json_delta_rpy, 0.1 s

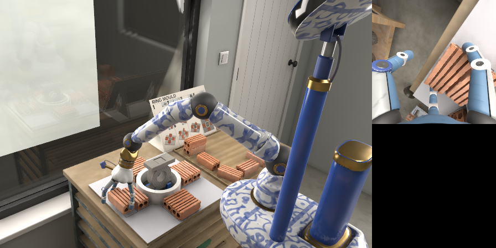R 526 392 78, 1 34 -94, 0 -94 -34, 117, tips 0 -54 147, 65 31 150, -64 34 150. Base. Camera -384 961 984, 62 -64 -46, -69 -72 7

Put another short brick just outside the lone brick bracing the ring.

{"arm": {"position": {"x": -1.3, "y": -3.8, "z": -3.8}, "rotation": {"roll": -0.3, "pitch": 0.1, "yaw": 0.0}, "grip": 0.72}}
